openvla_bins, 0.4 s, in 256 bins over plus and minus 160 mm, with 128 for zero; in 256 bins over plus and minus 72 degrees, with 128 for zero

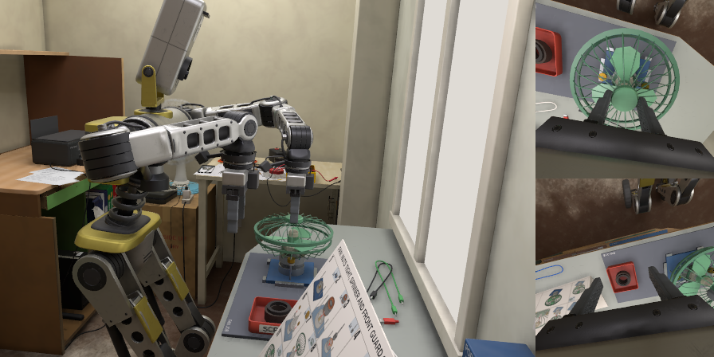R -69 91 1041, -5 97 25, 11 -24 96, 80. L 71 97 1256, -4 97 25, 10 -24 96, 45. Base. Camera 579, 4 -97 -25

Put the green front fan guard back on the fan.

128 128 128 128 128 128 186 127 143 131 128 128 128 81 128 128 128
